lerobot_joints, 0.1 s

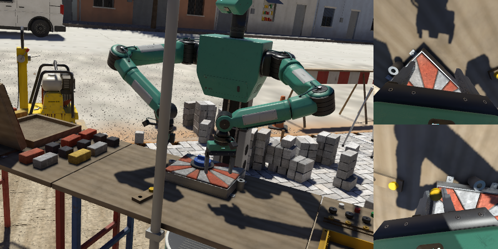R joints 87 28 -118 102 -101 62 -31, 528 -108 107, 1 0 -100, -95 -32 -1, 26. L joints 79 37 -105 104 -104 72 107, 539 157 125, 0 0 -100, 61 -79 0, 91. Torso joints 811. Base. Camera 1891 610 748, -87 -39 -30, -44 89 9
{"right_j1.pos": 86.9, "right_j2.pos": 28.1, "right_j3.pos": -117.6, "right_j4.pos": 102.4, "right_j5.pos": -100.7, "right_j6.pos": 61.9, "right_j7.pos": -30.8, "right_grip.pos": 24, "left_j1.pos": 79.4, "left_j2.pos": 37.4, "left_j3.pos": -104.7, "left_j4.pos": 103.7, "left_j5.pos": -104.3, "left_j6.pos": 71.6, "left_j7.pos": 107.2, "left_grip.pos": 83, "t1.pos": 811.0, "forward.pos": 0.0, "left.pos": 0.0, "turn_left.pos": 0.0}

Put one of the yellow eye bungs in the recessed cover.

{"right_j1.pos": 86.5, "right_j2.pos": 31.0, "right_j3.pos": -119.2, "right_j4.pos": 112.0, "right_j5.pos": -106.1, "right_j6.pos": 62.4, "right_j7.pos": -22.2, "right_grip.pos": 16, "left_j1.pos": 78.1, "left_j2.pos": 38.1, "left_j3.pos": -103.2, "left_j4.pos": 101.0, "left_j5.pos": -104.2, "left_j6.pos": 71.8, "left_j7.pos": 118.2, "left_grip.pos": 83, "t1.pos": 810.5, "forward.pos": 0.1, "left.pos": 0.0, "turn_left.pos": 0.0}
